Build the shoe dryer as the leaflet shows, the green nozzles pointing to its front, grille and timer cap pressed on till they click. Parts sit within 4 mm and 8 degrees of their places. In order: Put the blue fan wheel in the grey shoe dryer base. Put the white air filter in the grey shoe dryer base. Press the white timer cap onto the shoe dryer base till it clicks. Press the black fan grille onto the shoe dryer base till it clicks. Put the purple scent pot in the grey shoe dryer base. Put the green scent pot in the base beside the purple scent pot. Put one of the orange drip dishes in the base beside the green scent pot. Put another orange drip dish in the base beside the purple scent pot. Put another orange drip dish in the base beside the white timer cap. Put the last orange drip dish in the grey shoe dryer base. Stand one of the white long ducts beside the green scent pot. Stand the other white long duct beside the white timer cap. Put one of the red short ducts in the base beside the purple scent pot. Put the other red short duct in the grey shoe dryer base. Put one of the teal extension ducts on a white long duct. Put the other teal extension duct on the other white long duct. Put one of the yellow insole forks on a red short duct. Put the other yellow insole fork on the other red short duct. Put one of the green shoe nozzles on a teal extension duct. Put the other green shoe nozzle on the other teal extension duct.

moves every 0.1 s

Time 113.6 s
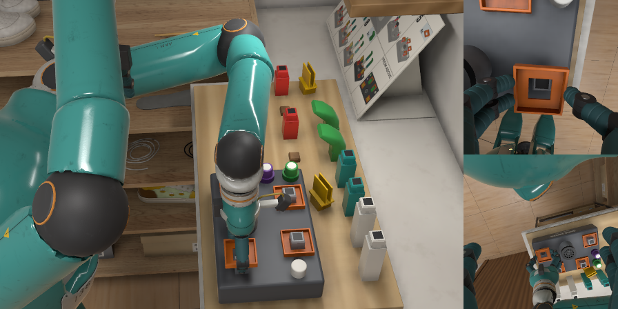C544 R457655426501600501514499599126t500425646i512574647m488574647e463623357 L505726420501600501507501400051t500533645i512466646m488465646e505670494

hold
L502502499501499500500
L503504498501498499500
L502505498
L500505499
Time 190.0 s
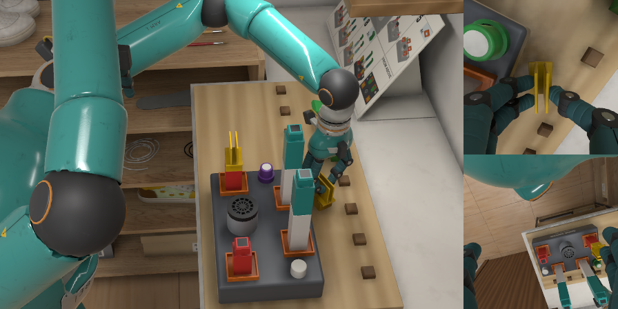C544 R457655426501600501514499599126t500425646i512574647m488574647e463622356 L548736470499600501589500545013t500517646i512486647m488487647e494664519

Lt500485493i500510495m500512494
Lt500478489i500515493m500516492
L500499500t500480490m500515493
L500492500500501500500
L500483501
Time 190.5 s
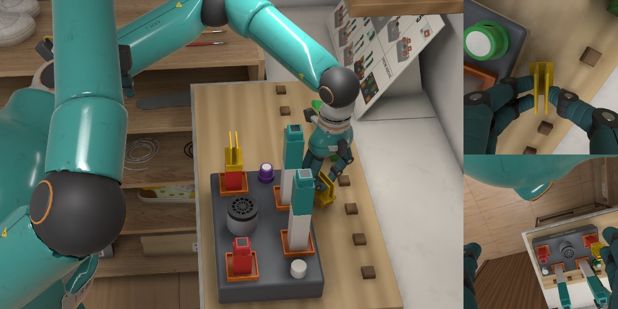C544 R457655426501600501514499599126t500425646i512574647m488574647e463623356 L548733470499600501590500544009t500514644i512487646m488488646e493664519

L499474505500502500500t500481491
L497469511
L495464517500502501500
L491461520500503501500
L481459515500504500500
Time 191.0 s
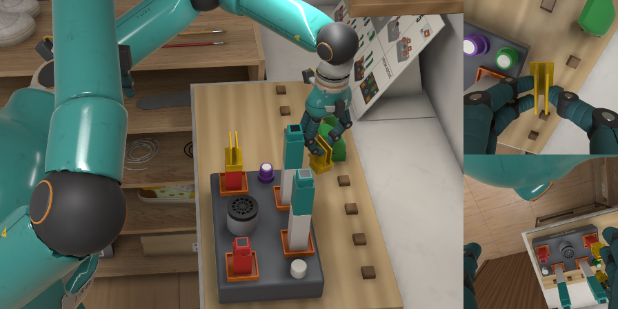C544 R457655426501600501514499599126t500425646i512574647m488574647e463622356 L544714478499600501591501540009t500514644i512487646m488488646e488658524

L471459507500505500500
L465462500501505500500
L462465496501505500500e481485511
L460467491500506501500e483485508
L460469487500506501500
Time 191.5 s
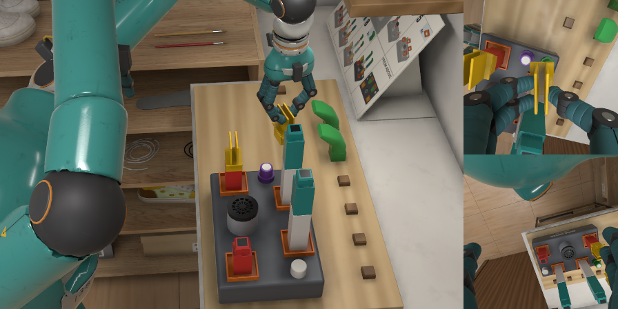C544 R457655426501600501514499599126t500425646i512574647m488574647e463622356 L527696477500600501595500532009t500514644i512487646m488488646e478650531

L462473480500505501500
L464477472500505501500
L469483463500506501500
L476491456500505501500
L483498451500505501500e516486470
